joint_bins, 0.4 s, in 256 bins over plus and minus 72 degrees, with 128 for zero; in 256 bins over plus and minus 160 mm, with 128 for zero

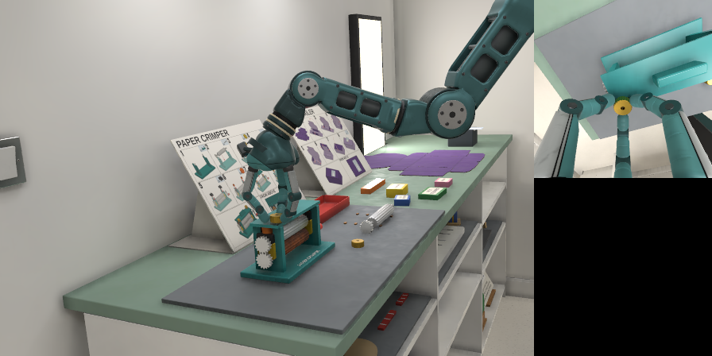R joints -3 30 81 7 -71 169, 606 37 998, 0 0 -100, -97 -23 0, 26, tips 0 -23 152, 18 10 152, -18 10 151. Torso joints 812. Base. Camera 560 1089 1277, 6 -98 -19, -100 -4 -7

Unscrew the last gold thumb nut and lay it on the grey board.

132 130 125 146 123 100 13 128 129 127 126 127 127 130 127 127 128 128 128 128
